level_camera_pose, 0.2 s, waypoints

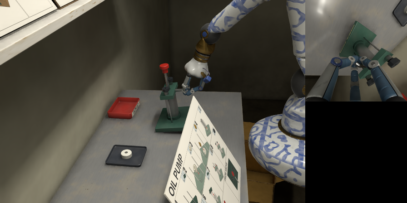R 95 577 1145, -33 94 7, -92 -34 20, 0, tips 0 -2 143, -2 8 146, -9 -1 148. Base. Camera 721, -4 47 88, 100 8 0
R524644536467594507408466520000t500500500i500500500m500500500 B500500500

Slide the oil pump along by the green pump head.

R533644534466594508409465521063t500532472i464470446m547479443
